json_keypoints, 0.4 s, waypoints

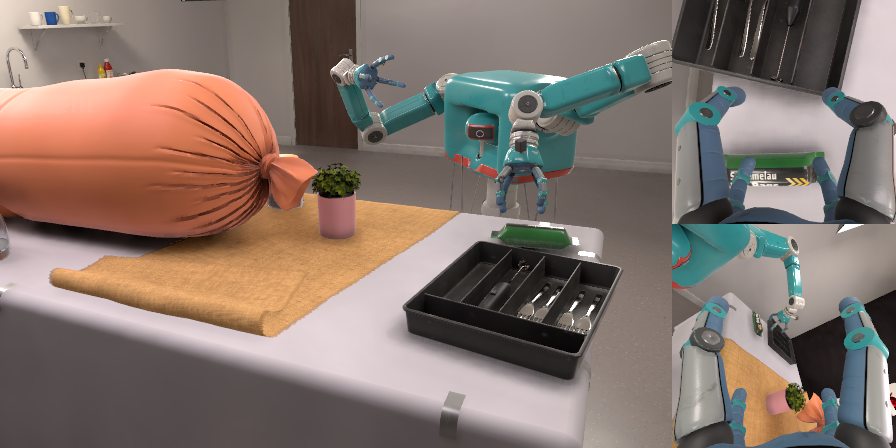R 390 -85 323, -28 96 -7, 92 29 25, 126, tips 0 -73 123, 72 0 123, 0 72 123, -72 0 123. L 369 578 123, 27 41 -87, 95 0 30, 97, tips 0 55 123, 56 0 123, 0 -55 123, -55 0 123. Camera 1124 1551 516, -30 -89 -34, -94 33 -3
{"right": {"points": [423.5, -199.6, 331.5, 322.2, -106.0, 304.9, 457.1, -63.6, 341.5], "thumb": [0.0, -72.5, 123.2], "index": [72.4, 0.0, 123.3], "middle": [0.0, 72.4, 123.3], "ring": [-72.4, 0.0, 123.3]}, "left": {"points": [336.4, 529.3, 227.0, 425.1, 578.3, 140.1, 313.3, 578.7, 105.1], "thumb": [0.0, 55.2, 123.2], "index": [55.6, 0.0, 123.2], "middle": [0.0, -55.4, 123.4], "ring": [-55.5, 0.0, 123.2]}}

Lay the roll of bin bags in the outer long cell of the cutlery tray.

{"right": {"points": [423.7, -199.6, 331.5, 322.4, -105.9, 304.8, 457.4, -63.6, 341.5]}, "left": {"points": [250.7, 479.2, 194.1, 337.9, 524.8, 103.7, 226.1, 516.1, 68.0], "thumb": [0.0, 55.4, 123.2], "index": [56.0, 0.0, 123.2], "middle": [0.0, -55.8, 123.4], "ring": [-55.5, 0.0, 123.1]}}
